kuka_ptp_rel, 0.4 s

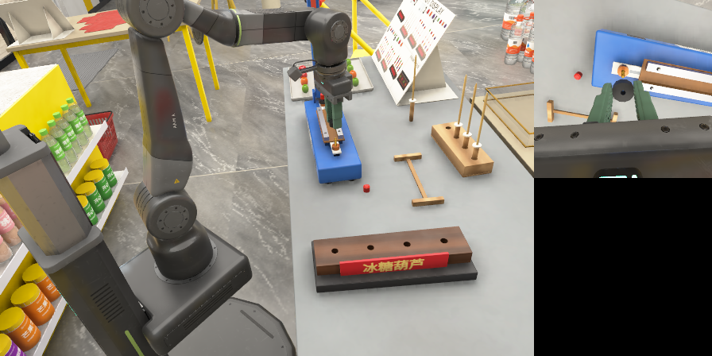R joints 14 21 82 0 77 -166, 477 -173 155, 0 0 -100, 47 88 0, 26. Torso joints 328. Base. Camera -206 -726 664, 50 63 -60, 70 -70 -15

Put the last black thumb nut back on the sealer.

PTP_REL {A1 -0.07, A2 0.57, A3 1.39, A4 0.00, A5 -1.96, A6 0.07}
GRIP(0.0)
